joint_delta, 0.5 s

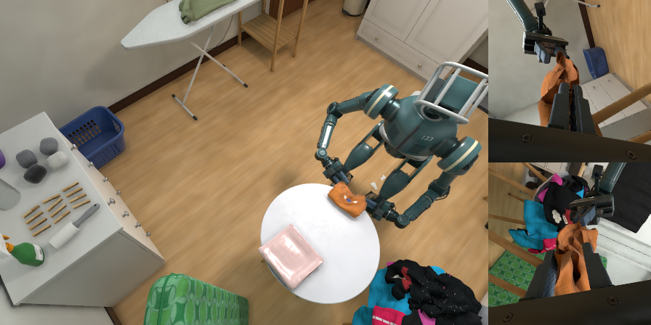R joints -6 36 -25 102 116 -55 -41, 334 -76 681, 13 98 -16, -55 20 81, 33. L joints -12 13 -4 102 93 -75 -34, 334 63 678, 14 -98 -15, 54 21 -81, 4. Torso joints 261. Base. Camera 1215 -14 2134, -34 -33 -88, -73 68 2

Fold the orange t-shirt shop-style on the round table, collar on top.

R470551550512550469522505 L500500500500500500499496 B500500500
